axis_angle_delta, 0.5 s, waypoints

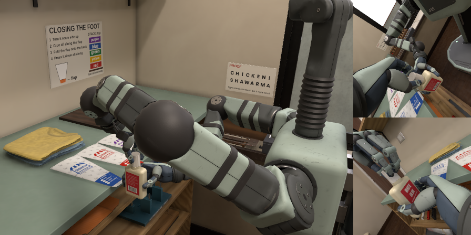R 445 131 860, 9 100 -4, 100 -9 2, 53, tips 13 6 105, 17 72 106, 3 72 105, -10 72 102. L 444 135 933, 2 -6 -100, 29 96 -5, 16, tips 13 -27 104, 17 -55 105, 3 -55 105, -11 -49 102. Base. Camera 41 782 1331, 38 -85 -35, -90 -43 4

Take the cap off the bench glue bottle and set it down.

right position: 0.0 0.0 0.0; rotation: -0.53 0.85 0.03 0.1; gripper: 5.8; thumb: 0.0 -0.3 0.0; index: 0.1 0.2 0.0; middle: 0.0 0.2 0.0; ring: 0.0 0.3 0.0
left position: 0.0 0.0 0.2; rotation: 0.81 0.29 -0.51 0.2; gripper: 0.2; thumb: 0.1 -2.5 -1.1; index: -0.1 1.9 -0.7; middle: 0.1 0.9 -0.4; ring: 0.0 0.0 0.0
base: 0.0 0.0 0.0
